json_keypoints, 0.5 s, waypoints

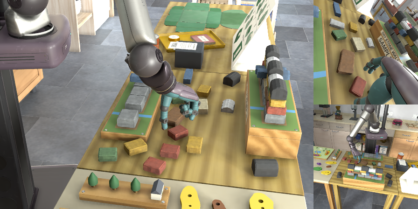R 463 -250 51, 0 0 -100, 84 54 0, 71, tips 15 3 125, 24 89 125, 6 90 125, -10 41 66, -21 39 60. Base. Camera 332 -1174 627, 7 87 -49, 100 -8 0
{"arm": {"points": [462.8, -249.3, 170.6, 424.5, -274.2, 50.7, 501.5, -225.2, 50.6], "thumb": [14.6, 3.4, 124.7], "index": [23.8, 89.4, 125.4], "middle": [6.0, 90.1, 125.2], "ring": [-9.7, 40.5, 66.2], "little": [-21.0, 38.7, 59.6]}, "base": [0.0, 0.0, 0.000]}

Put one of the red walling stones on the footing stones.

{"arm": {"points": [464.4, -251.8, 169.0, 426.2, -276.8, 49.0, 503.8, -228.4, 49.0], "thumb": [14.7, 3.5, 124.7], "index": [23.7, 90.3, 125.2], "middle": [6.0, 90.3, 125.2], "ring": [-9.7, 40.6, 66.2], "little": [-21.2, 39.2, 59.2]}}
